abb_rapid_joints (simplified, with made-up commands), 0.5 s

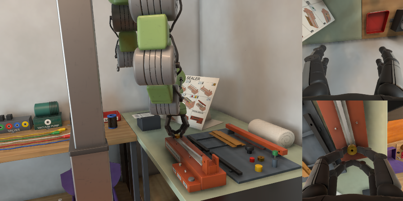R joints -63 -7 42 67 135 127 32, 265 171 70, 0 0 -100, -97 23 0, 16, tips 18 -17 146, 18 15 145, -18 5 141, -18 -5 141. L joints 80 22 62 37 129 135 43, 185 770 329, 5 25 -97, -99 12 -1, 126, tips 18 74 147, 18 -74 147, -18 -74 147, -18 74 147. Torso joints 815. Base. Camera -116 -852 472, 25 94 -22, 96 -27 -6
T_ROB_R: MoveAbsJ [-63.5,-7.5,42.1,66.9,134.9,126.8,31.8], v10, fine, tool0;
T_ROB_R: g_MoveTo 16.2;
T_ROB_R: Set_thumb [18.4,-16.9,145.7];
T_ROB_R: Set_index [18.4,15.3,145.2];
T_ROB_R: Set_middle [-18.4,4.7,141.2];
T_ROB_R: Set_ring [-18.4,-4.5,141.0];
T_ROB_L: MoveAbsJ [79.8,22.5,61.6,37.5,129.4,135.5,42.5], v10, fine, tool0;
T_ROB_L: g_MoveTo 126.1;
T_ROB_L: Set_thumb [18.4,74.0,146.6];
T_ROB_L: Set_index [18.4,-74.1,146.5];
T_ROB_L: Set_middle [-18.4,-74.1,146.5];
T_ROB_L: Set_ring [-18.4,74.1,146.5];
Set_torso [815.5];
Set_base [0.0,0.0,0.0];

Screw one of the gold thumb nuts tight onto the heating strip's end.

T_ROB_R: MoveAbsJ [-64.5,-9.2,45.0,65.4,135.2,126.3,11.5], v30, fine, tool0;
T_ROB_R: g_MoveTo 1.0;
T_ROB_R: Set_thumb [18.1,18.5,124.9];
T_ROB_R: Set_index [18.4,-30.5,113.2];
T_ROB_R: Set_middle [-18.4,-28.3,117.3];
T_ROB_R: Set_ring [-18.4,28.3,117.2];
Set_base [-0.1,0.0,0.0];
